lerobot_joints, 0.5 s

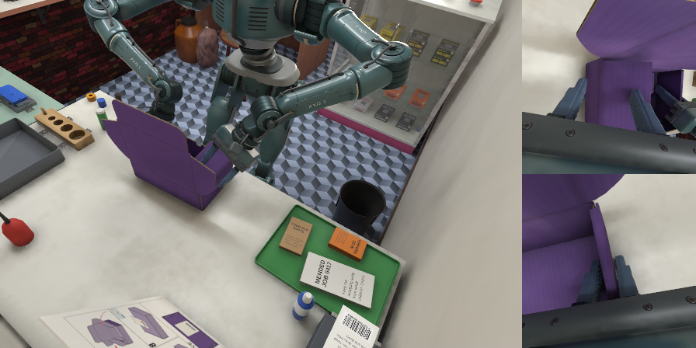R joints 81 20 -108 94 46 -70 91, 534 -62 823, 52 -6 -85, -5 -100 4, 20. L joints 93 52 -109 100 88 -37 43, 546 167 909, 40 -44 -80, -20 -90 39, 60. Torso joints 380. Base. Camera 977 467 1495, -62 -25 -74, -45 89 8
{"right_j1.pos": 81.3, "right_j2.pos": 20.2, "right_j3.pos": -107.7, "right_j4.pos": 94.1, "right_j5.pos": 45.9, "right_j6.pos": -70.2, "right_j7.pos": 91.1, "right_grip.pos": 18, "left_j1.pos": 93.1, "left_j2.pos": 51.7, "left_j3.pos": -108.7, "left_j4.pos": 100.5, "left_j5.pos": 87.8, "left_j6.pos": -37.1, "left_j7.pos": 42.5, "left_grip.pos": 55, "t1.pos": 380.4, "forward.pos": 0.0, "left.pos": 0.0, "turn_left.pos": 0.0}

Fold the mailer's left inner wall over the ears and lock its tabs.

{"right_j1.pos": 81.1, "right_j2.pos": 20.2, "right_j3.pos": -108.0, "right_j4.pos": 94.0, "right_j5.pos": 45.4, "right_j6.pos": -70.0, "right_j7.pos": 91.4, "right_grip.pos": 18, "left_j1.pos": 91.4, "left_j2.pos": 46.5, "left_j3.pos": -113.1, "left_j4.pos": 101.8, "left_j5.pos": 69.2, "left_j6.pos": -35.3, "left_j7.pos": 59.8, "left_grip.pos": 42, "t1.pos": 379.3, "forward.pos": 0.0, "left.pos": 0.0, "turn_left.pos": 0.0}
